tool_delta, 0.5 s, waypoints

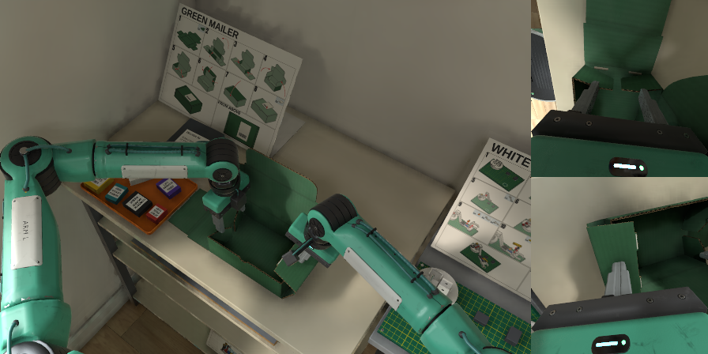R 78 997 565, -21 96 15, -78 -26 56, 0. L -87 1019 686, 3 100 0, 61 -2 79, 66. Base. Camera 1896, 0 78 62, 100 0 0

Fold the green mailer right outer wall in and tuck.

R499543520500500500500 L502499519502500500502 B500500500
